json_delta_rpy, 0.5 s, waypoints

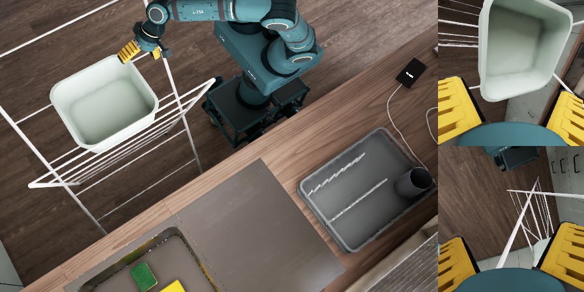R 344 -152 1306, 0 0 -100, 22 97 0, 87. L 600 -26 1250, 53 0 -85, 85 1 53, 87. Camera 848 703 2365, -25 -28 -93, -82 57 5

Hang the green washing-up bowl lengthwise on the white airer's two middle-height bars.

{"right": {"position": {"x": 0.1, "y": 0.5, "z": 0.0}}, "left": {"position": {"x": -0.1, "y": 0.2, "z": -1.6}, "rotation": {"roll": 0.2, "pitch": -0.5, "yaw": 0.0}}}
